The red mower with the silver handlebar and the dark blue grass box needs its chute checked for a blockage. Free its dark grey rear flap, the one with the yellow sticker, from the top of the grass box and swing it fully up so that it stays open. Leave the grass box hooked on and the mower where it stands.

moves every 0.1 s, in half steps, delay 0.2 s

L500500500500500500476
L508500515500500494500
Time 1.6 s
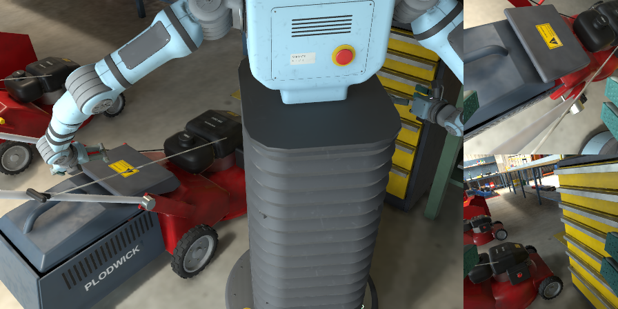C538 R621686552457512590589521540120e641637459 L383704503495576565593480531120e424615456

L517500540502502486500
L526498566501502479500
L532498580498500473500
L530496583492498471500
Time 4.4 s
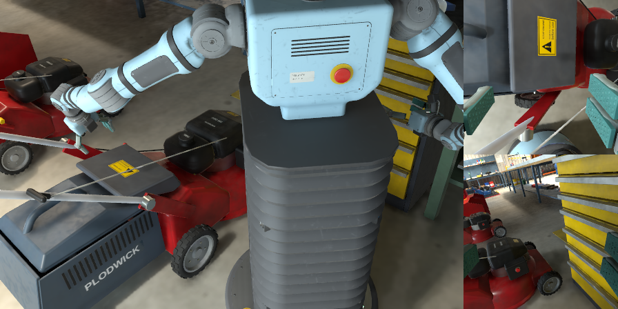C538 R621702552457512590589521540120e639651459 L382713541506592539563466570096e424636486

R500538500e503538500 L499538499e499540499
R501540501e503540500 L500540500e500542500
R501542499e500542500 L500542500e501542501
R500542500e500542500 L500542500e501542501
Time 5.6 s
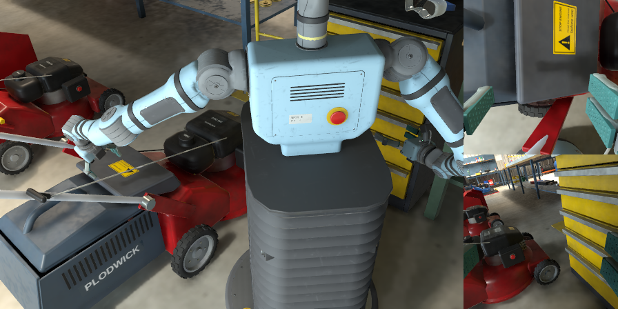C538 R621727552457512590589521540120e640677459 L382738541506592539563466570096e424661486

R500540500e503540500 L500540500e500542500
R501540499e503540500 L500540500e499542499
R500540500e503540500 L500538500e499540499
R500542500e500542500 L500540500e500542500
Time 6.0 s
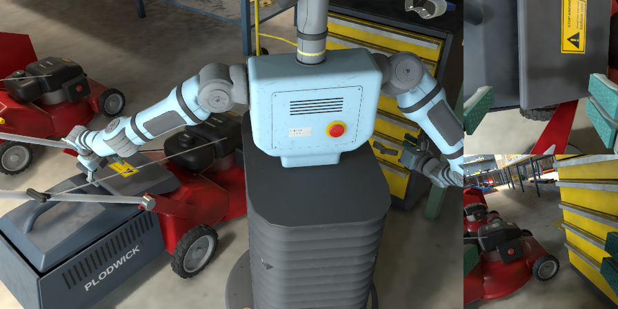C538 R621737552457512590589521540120e640685459 L382748541506592539563466570096e424670486

R500544500e499544501 L500542500e500544500
R500542500e500542500 L500542500e500542500
R500536500e504538498 L500538500e498540496
R500526500e511528497 L500526500e494532489
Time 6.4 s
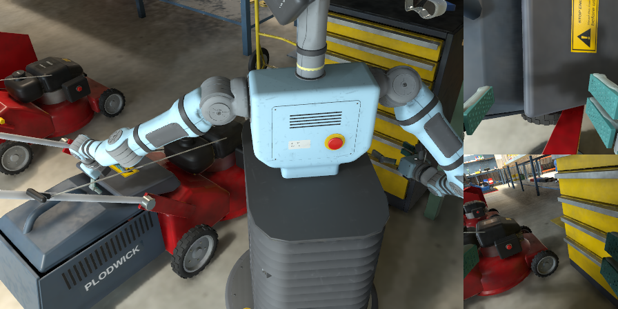C538 R621745552457512590589521540120e640695459 L382755541506592539563466570096e424679486

R500516500e507518498 L500516500e496520493
R500508500
hold
hold
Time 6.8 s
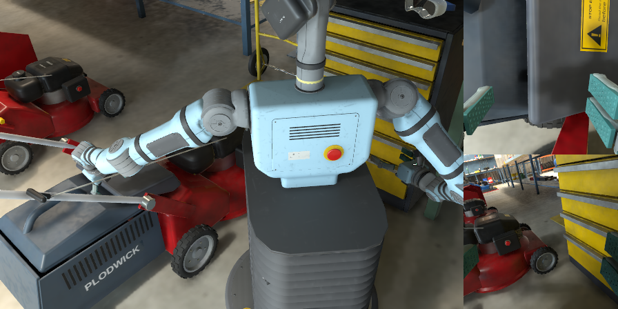C538 R621748552457512590589521540120e641699459 L382759541505592539563466570096e423684484

hold
L503514511496500502500
L506526522493500502500
L508538524494500503500
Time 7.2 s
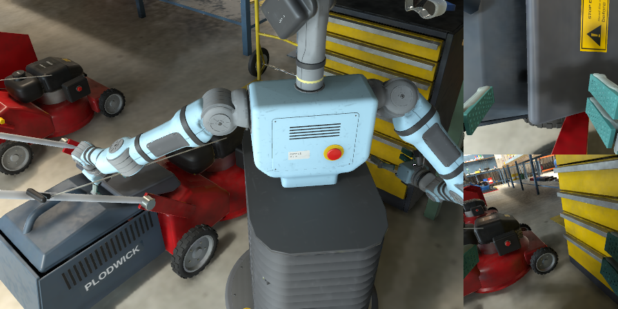C538 R621748552457512590589521540120e641699459 L382760542505592538564467570096e424685486

L509540517
L509534511
L509526508
L506514505
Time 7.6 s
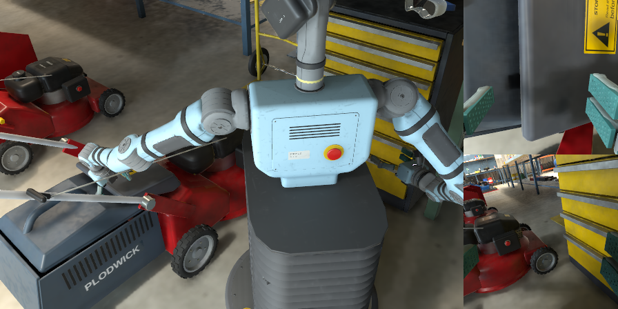C538 R621748552457512590589521540120e641699459 L384768546505593536564469570096e428689495

L503504506500500500500
L502494504501500499500
L503484506503500497500
L506470508505500494500
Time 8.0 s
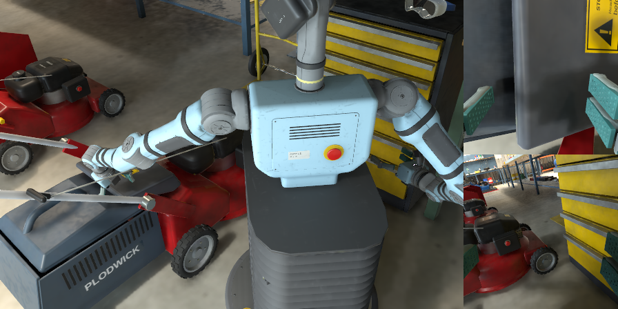C538 R621748553457512590589520540120e641699459 L385769547505593537564469570097e428689497

L510456512510500490500
L515442516512502487500
L521432522515502484500
L526422527515502481500
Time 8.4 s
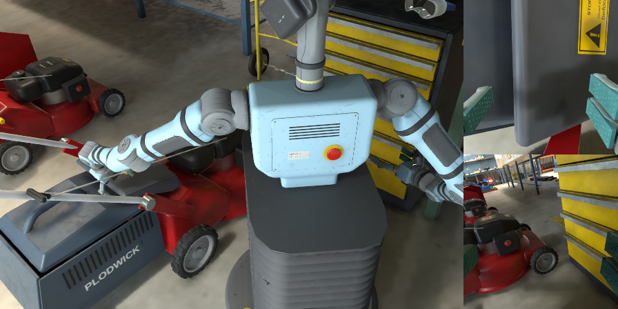C538 R621748552457512590589520540120e641699459 L387759549512590542561460568097e426687492

L532418533516504480500
L535420538518504481500
L538420544518502481500
L543424548515504481500
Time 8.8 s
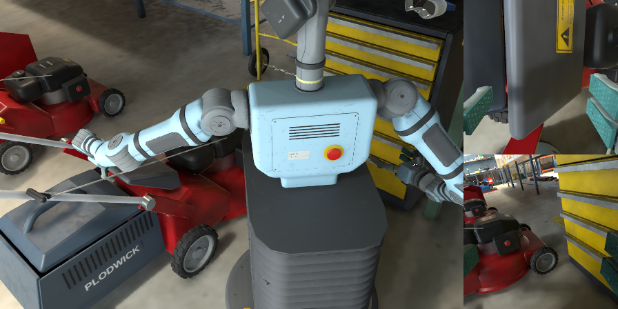C538 R621748552457512590589520540120e641699459 L393743556524582551556445562097e421680486

L546430551515504481500
L550436555515504484500
L553442558514504485500
L551450559512504487500
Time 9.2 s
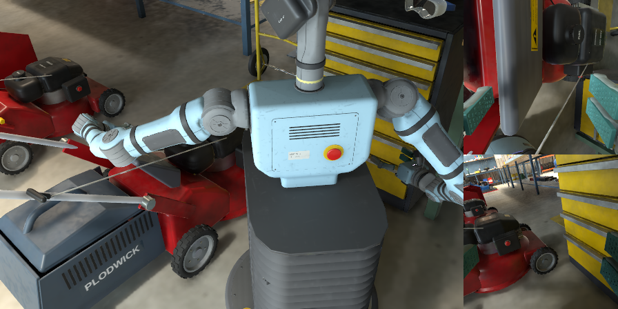C538 R621748552457512590589520540120e641699459 L403729567534574558550434556097e420676486

L553458561511502488500
L553466561508502491500
L550474558505502491500
L546482551505502491500
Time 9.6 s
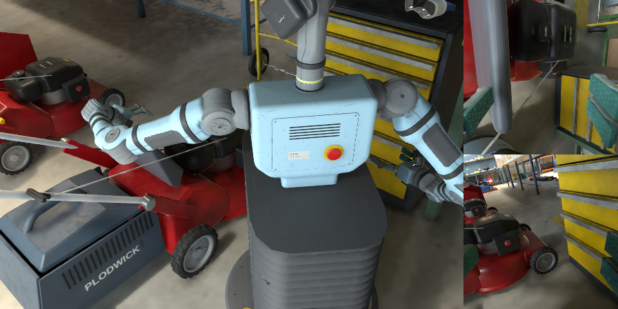C538 R621748552457512590589520540120e641699459 L412721577540569560547428552097e421679492

L541486547505502494500
L535492541
L531494534503500497500
L524498528
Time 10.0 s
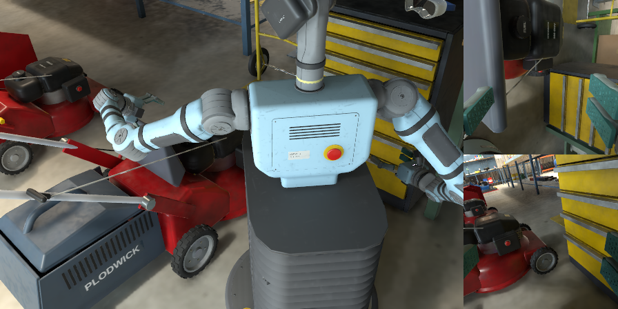C538 R621749552457512590589520540120e641699459 L421718587543567561545426550097e425683500

L519498521503502497500
L512500514
L507500507
hold
